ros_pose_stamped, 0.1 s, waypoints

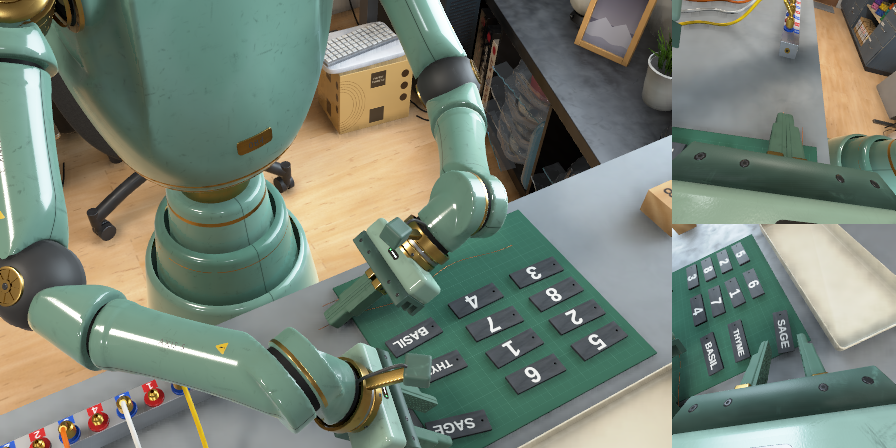R 619 -93 31, 29 63 -72, 91 -42 0, 37. L 439 -77 16, -19 -80 -58, -97 22 1, 0. Camera 840 -399 744, -53 42 -74, 62 78 0
right_pose: {position: {x: 0.6193, y: -0.0925, z: 0.0311}, orientation: {x: -0.780, y: -0.498, z: -0.318, w: 0.203}}
right_gripper: {position: 0.0368}
left_pose: {position: {x: 0.4390, y: -0.0770, z: 0.0163}, orientation: {x: 0.554, y: -0.694, z: 0.285, w: 0.362}}
left_gripper: {position: 0.0000}

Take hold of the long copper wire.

right_pose: {position: {x: 0.6227, y: -0.0839, z: 0.0225}, orientation: {x: -0.781, y: -0.495, z: -0.322, w: 0.203}}
left_pose: {position: {x: 0.4402, y: -0.0728, z: 0.0164}, orientation: {x: 0.557, y: -0.692, z: 0.285, w: 0.361}}
left_gripper: {position: 0.0070}
